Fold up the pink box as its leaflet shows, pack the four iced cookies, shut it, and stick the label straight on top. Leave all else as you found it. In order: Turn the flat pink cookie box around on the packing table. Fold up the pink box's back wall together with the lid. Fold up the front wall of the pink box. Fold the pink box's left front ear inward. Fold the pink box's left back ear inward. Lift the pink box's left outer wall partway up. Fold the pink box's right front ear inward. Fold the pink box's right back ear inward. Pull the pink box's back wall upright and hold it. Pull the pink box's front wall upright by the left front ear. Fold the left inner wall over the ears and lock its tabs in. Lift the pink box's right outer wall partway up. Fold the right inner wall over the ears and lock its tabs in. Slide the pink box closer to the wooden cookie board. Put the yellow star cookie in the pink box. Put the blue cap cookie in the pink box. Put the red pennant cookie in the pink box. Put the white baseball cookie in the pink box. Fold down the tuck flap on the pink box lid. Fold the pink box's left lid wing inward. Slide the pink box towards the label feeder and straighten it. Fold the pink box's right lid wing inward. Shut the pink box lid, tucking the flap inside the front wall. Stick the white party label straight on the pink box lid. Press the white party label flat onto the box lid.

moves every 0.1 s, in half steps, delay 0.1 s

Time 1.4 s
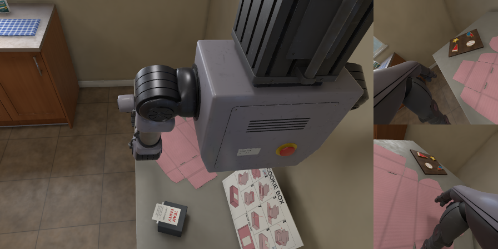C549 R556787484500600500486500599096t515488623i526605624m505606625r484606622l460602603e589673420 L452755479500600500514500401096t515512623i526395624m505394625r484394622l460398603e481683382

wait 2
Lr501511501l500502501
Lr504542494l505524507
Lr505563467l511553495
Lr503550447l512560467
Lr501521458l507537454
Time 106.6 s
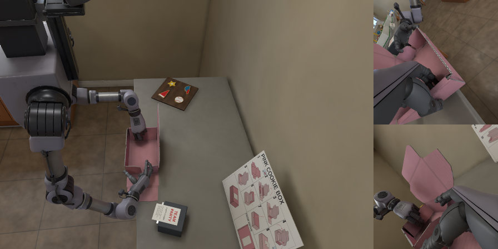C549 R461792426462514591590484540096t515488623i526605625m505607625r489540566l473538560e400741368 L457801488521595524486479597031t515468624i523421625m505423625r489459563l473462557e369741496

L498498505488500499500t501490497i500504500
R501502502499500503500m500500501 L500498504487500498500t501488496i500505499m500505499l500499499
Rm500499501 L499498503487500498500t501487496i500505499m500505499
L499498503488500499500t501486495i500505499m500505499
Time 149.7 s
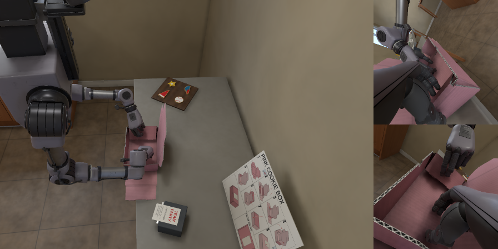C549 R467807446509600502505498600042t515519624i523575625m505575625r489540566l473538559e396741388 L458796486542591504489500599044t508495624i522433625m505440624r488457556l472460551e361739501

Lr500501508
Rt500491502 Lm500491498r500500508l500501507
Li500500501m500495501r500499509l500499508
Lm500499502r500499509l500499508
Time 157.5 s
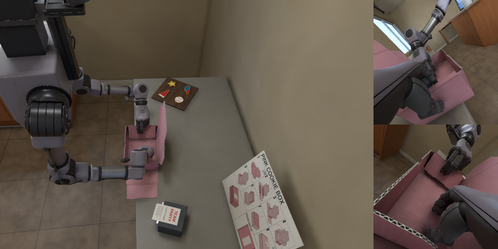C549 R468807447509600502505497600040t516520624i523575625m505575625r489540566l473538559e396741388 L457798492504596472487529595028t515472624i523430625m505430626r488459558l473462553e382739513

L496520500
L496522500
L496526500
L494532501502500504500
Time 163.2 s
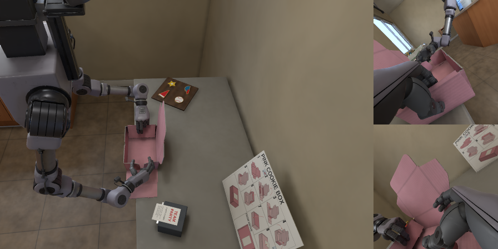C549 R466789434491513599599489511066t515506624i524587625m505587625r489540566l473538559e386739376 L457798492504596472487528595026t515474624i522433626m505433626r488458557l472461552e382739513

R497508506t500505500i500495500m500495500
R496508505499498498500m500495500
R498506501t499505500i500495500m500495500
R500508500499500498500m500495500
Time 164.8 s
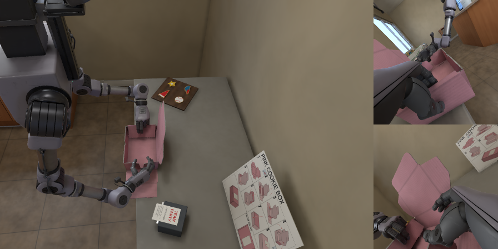C549 R466790435490513599598485512052t518516625i523579625m505586627r489540566l473538560e388740377 L457798492504596472487528595024t515473624i522434625m505434626r488458557l472461552e382739513

Rt495492499m500497499
Rm500496499
R493506499t494493500m500496499
R490510499498500501500m500497500 L498500501
R488512499496502502500t493494500m500497500 L496500502
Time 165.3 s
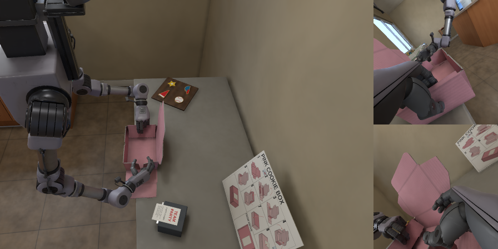C549 R467790435490513599598486512053t517514624i523579625m505583625r489540566l473538560e388740377 L457798492504596472487528595024t515473624i522434625m505434626r488458557l472461552e382739513

R488512499m500496500
L496500502503500501500
Rt491493499
Rm500498499
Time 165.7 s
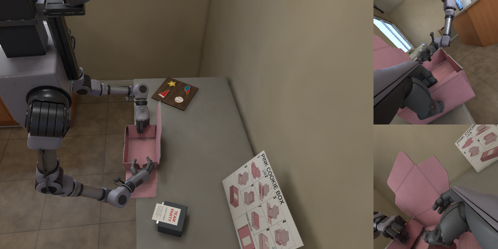C549 R466790435490514599598486512049t518515625i523579625m505580626r489540566l473538560e387739377 L457798492504596473487528595024t515473624i522434625m505434626r488458557l472461552e382739513

R489506501t490489499i500502500m500501499 Lt501496500i500501500m500503499
R488498499500502504500t489485499i501506500m500506500 L496500500t500499500i500501500m500501500
R488492499499504507500t490479498i501509500m500511500 Lt500501500i500499500m500499500
Rt492482497m500511500 L496500497
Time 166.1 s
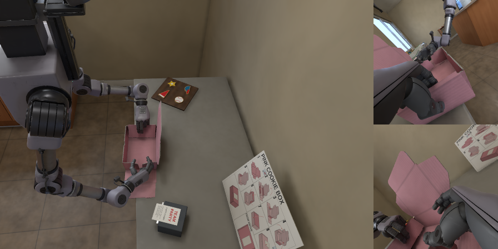C549 R465789435490514599599488511056t515510625i524582626m505581625r489540566l473538560e386739377 L457798492504596473487527595025t515474624i522434625m505434626r488458557l472461552e382739513

Rm500506500 L499498498t500501500i500498500m500499500
R500500500t497495498m500501500 L499500498i500498500
R497502499t499499499 L497500499500502500500t501503500i500496500m500497500
R497506499t500501500 Lm500497499
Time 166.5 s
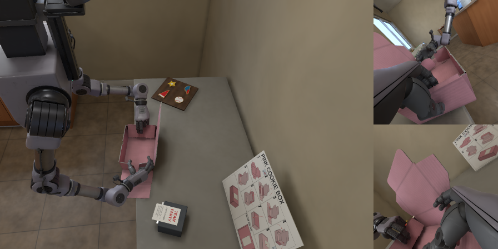C549 R465789435491514599599490510079t510495622i524588625m505590625r489540566l473538560e384738377 L457798492504596473487527595029t514476624i522432625m505431627r488458557l472461552e382739513

R498510501t502500501 Lt501503499m500497499
R498510501t503516503i500494500m500493500r500500499l500500499 Lt500500499
R497510499t503529501i499488500m500487499r500500497l500500497 Lt500498500
Rt502533498i499486499m500485498
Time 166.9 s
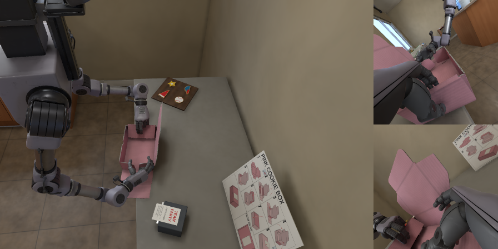C549 R465790435491514599599490510073t514500624i524587625m505589625r489540566l473538560e384739377 L457798492503596473488527595035t515479623i523429625m505427626r488458557l472461552e382739513

Rt501495499i501506500m500503500r500500501l500500501 Lm500501500
Rt500482500m500511501 Lm500502500
Ri501511500m500513501
Rm500508501r500500501
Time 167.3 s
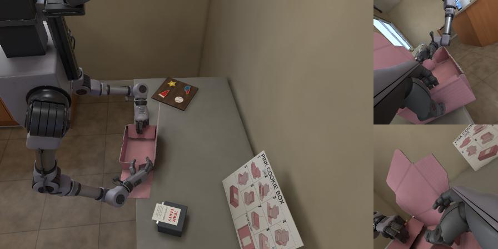C549 R465790435491514599599489510064t515509625i524587626m505589625r489540565l473538559e385739377 L457798492503596473488527595034t515477624i523429625m505427626r488458557l472461552e382739513

Rm500504500 Lm500502500
Lm500503500
Rm500501500 Lt499499500
R500498500t499498500
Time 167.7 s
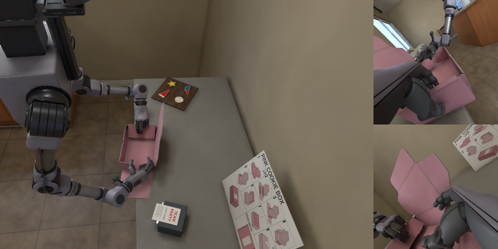C549 R465790435491514599599489510070t516505625i524589625m505592625r489540566l473538559e385739377 L456798492503596473488527595034t515477624i523429625m505428626r488458557l472461552e382739513

R500494500m500499500 Lm500503499
R500490500t499499500 Lt500499499
R497490499m500498500
R488494499500506500500t500501500m500498500
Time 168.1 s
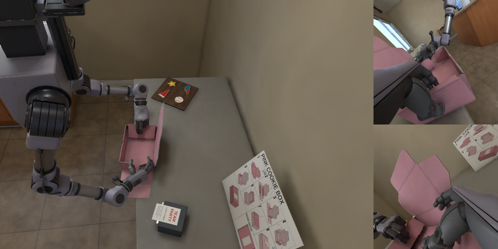C549 R465789435491514599599490510072t515504625i524589625m505592625r489540566l473538559e384739377 L456798492503596473488527595033t514477624i523429625m505429626r488458557l472461552e382739513

R481498499500510500500m500498500
R474500498500512500500
R477502499500510500500
R484506500500506500500 Lt501498500
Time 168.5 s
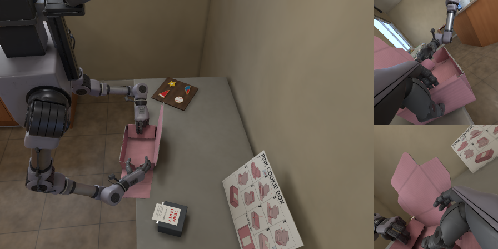C549 R461788435497514599599490504070t515504625i524589625m505590625r489540566l473538559e378737378 L456798492503596473488527595033t514477623i523429625m505429626r488458557l472461552e382739513

R496508500
R500508500
R500508500
R500506500 Lt500498500
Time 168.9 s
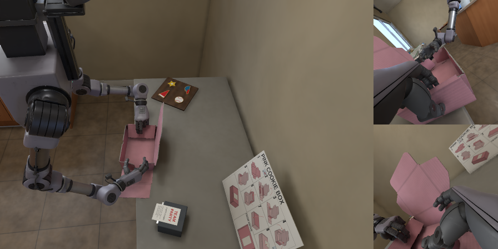C549 R459789434500514599599490502070t515504625i524589625m505590625r489540566l473538559e377736379 L456798492503596473488527595033t515477623i523429625m505429626r488458557l472461552e382739513

hold
hold
R500506500500500500500i500498500m500498500
R501510502t499504500i499495500m500495500 Lt500497500
R499510503500500500500i499495500
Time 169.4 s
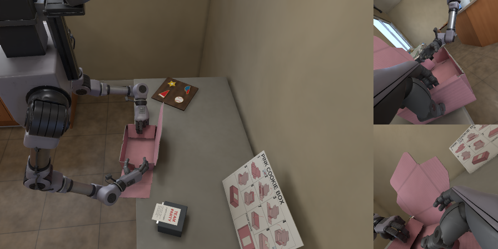C549 R460790434500514599599489502070t517505625i524589625m505589625r489540566l473538559e377736379 L456798492503596473488527595033t515477624i523429625m505429626r488458557l472461552e382739513

R499512503499500498500t498504500i500496500m500495500
R500510500t498503500
Rt498514499i499492500m500493499r500500499l500500499
Rt499529495i499484499m500486497r500500497l500500497
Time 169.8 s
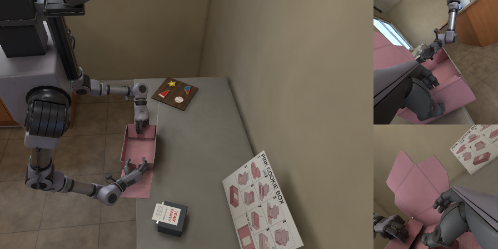C549 R460791435500514599599486502057t518510625i524583625m505582625r489540566l473538559e378737380 L456798492503596473488527596033t515477624i523429625m505429626r488458557l472461552e382739513

Rt500530493i499485498m500487497
R500504500501498502500t499512497i500495499m500496499r500500497l500500498 Lm500501500
Rt499493502i501505501m500503501r500500497l500500498
Rt498479505i501507502m500505503r500500503l500500503
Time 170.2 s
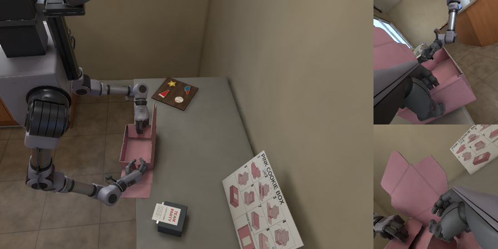C549 R460791435500514599599486502016t517539620i522568624m505571623r489540563l473538557e379737380 L457798492503596473488527596033t515477624i523429625m505429626r488458557l472461552e382739513

Rt499480504i501508501m500508503
R497504499499500503500t498478502i501509500m500511502 Lt500497499
R496506500t497479500m500511500
Rt495481499m500509500 Lt500497499
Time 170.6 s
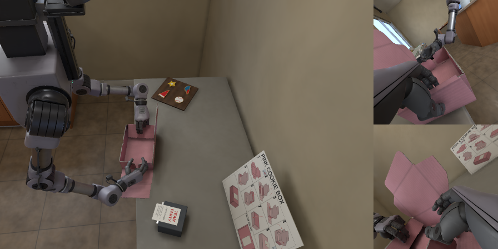C549 R460790435500514599599487502042t518522625i523579625m505579626r489540566l473538559e379737380 L457798492503596473488527596033t515477624i523429625m505429626r488458557l472461552e382739513

Rt494483499
Rt492485499m500503500
Rt491486498
R496502500m500500499
